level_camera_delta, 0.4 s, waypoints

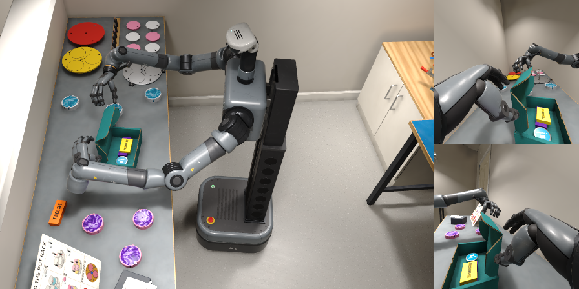R -422 1344 1279, 19 69 -69, -58 -49 -65, 62, tips 17 7 124, 27 85 125, 6 86 125, -16 86 121. L -432 1345 1008, 25 70 67, 52 49 -70, 62, tips 17 -7 124, 27 -86 124, 6 -86 124, -16 -86 121. Base. Camera 2408, 4 79 62, 100 -5 0

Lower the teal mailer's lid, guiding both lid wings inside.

R502500501501501500501t500500500i500500500m500500500r500500500 L502499500500500500501t500499500i500500500m500500500r500500500 B500500500
